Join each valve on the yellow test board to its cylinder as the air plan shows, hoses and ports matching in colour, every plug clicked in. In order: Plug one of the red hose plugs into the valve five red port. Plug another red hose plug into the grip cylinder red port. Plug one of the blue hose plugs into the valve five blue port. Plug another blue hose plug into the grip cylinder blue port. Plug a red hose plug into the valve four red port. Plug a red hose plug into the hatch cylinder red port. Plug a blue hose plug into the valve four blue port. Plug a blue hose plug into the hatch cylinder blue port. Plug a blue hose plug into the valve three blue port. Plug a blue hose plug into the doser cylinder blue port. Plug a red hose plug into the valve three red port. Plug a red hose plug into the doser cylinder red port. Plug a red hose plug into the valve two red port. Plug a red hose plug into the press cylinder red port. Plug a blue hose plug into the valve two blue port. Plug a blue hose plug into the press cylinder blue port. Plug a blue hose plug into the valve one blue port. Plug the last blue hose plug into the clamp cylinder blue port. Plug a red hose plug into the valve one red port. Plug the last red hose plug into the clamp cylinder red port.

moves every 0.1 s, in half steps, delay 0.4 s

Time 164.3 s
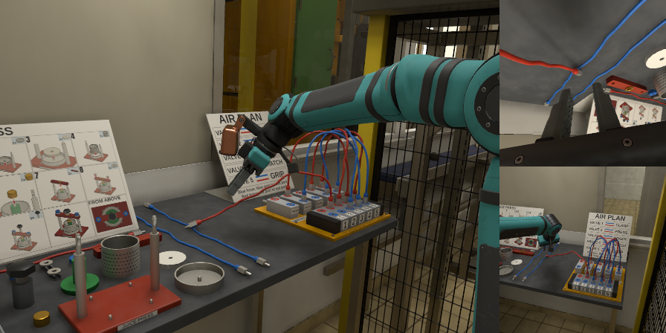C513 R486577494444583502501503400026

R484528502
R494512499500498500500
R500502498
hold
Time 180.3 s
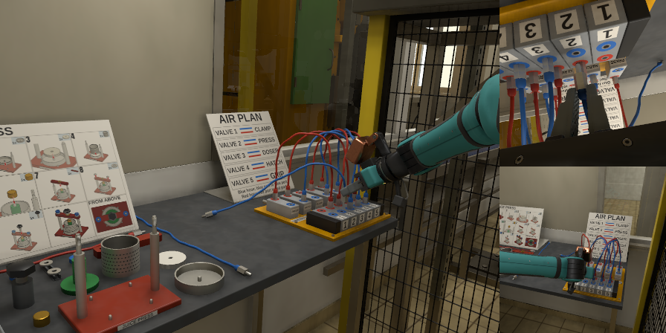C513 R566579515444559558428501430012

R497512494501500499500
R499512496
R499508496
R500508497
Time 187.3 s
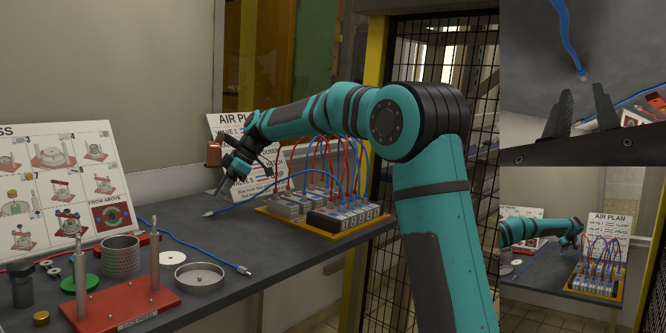C513 R480590524450586489521500402026

R500512496
hold
hold
R500496498500500500475
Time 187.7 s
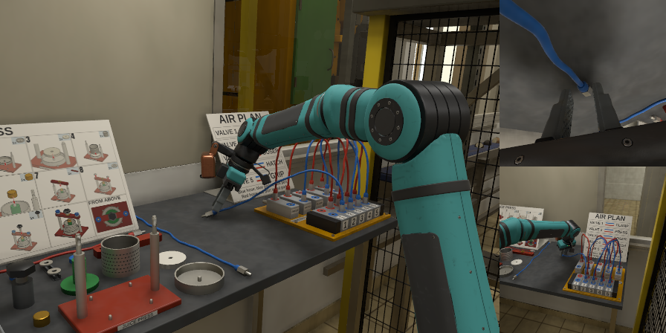C513 R479599524456590497507500400026

hold
hold
hold
hold
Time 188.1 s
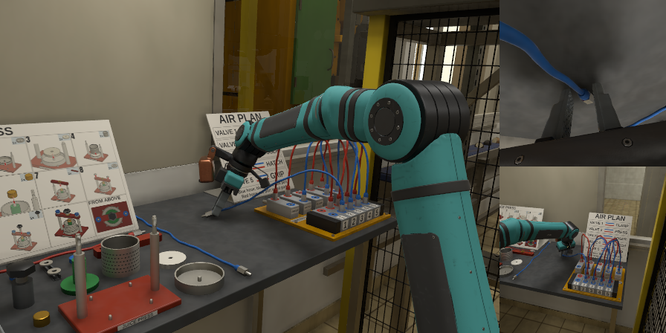C513 R479600524458591498505500400022

hold
hold
hold
R498496496
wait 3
R504470498500500494500
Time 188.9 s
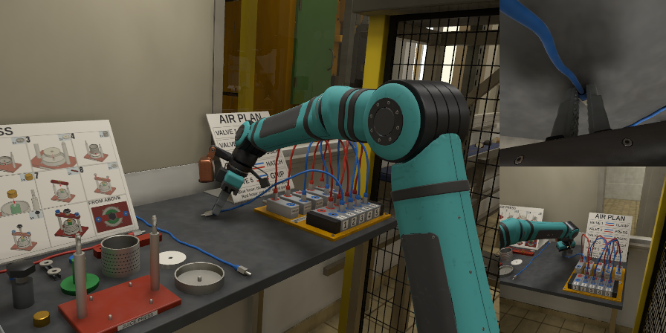C513 R479600524458591498505500400012

R508444498501500486500
R520424499501502476500
R532424499501504468500
R544426502502504460500
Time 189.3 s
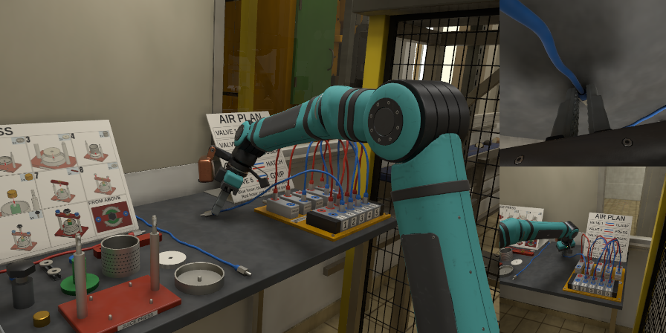C513 R479599524458591498505500400012

R548428502502504456500
R550432501501504454500
R550434501501504454500
R552438501501504454500
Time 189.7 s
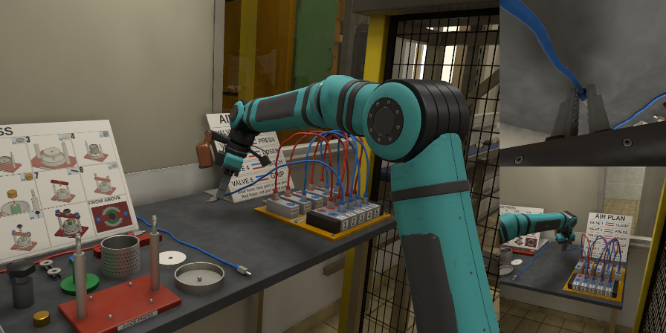C513 R484585524476597499503500400012

R554444501500504454500
R558462498500504454500
R562480498502504454500
R568498495502504454500
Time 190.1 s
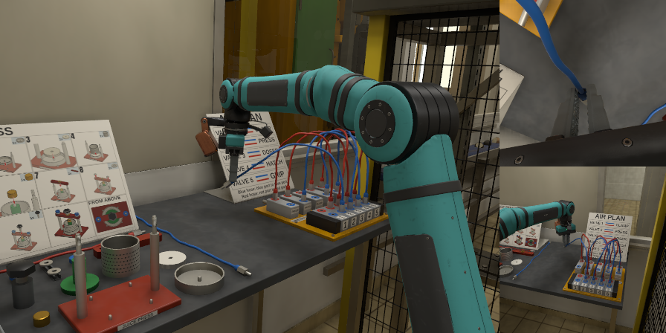C513 R493573525504600500500500400012

R570506495501504454500
R572512494501504454500
R572514496501504454500
R572516496500504454500
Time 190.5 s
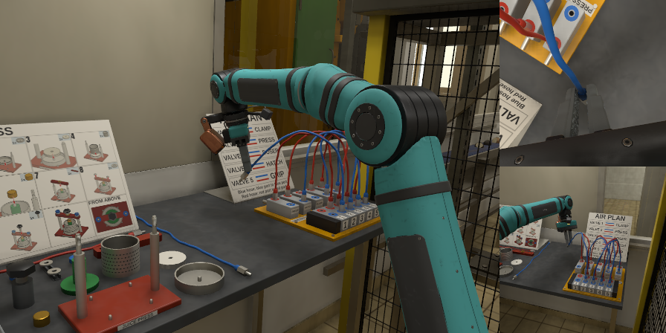C513 R505569525532595501498501400012

R572516495500504454500
R566516495500504458500
R560518495500502464500
R550524495501502474500
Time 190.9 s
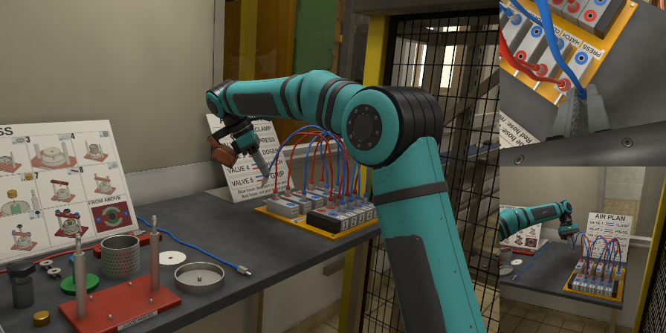C513 R518571525558582500496503400012

R540530496501500482500
R524520497
hold
hold
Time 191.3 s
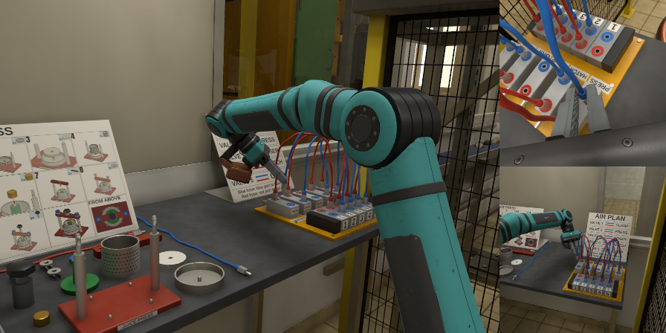C513 R529575524575566498494504400012

hold
R502506498498500502500
R502514498498502504500
R502512498
